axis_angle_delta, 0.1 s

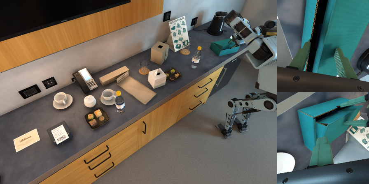R 496 -125 145, 24 71 -67, -24 71 66, 0. L 496 31 104, 42 0 -91, 91 1 42, 50. Base. Camera -561 1367 1082, 61 -21 -76, -33 -94 0

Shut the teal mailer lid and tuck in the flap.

right position: 0.0 0.0 -0.1
left position: -0.7 -0.1 0.1; rotation: -0.04 1.00 0.00 15.0; gripper: 7.0
base: 0.0 0.0 0.0
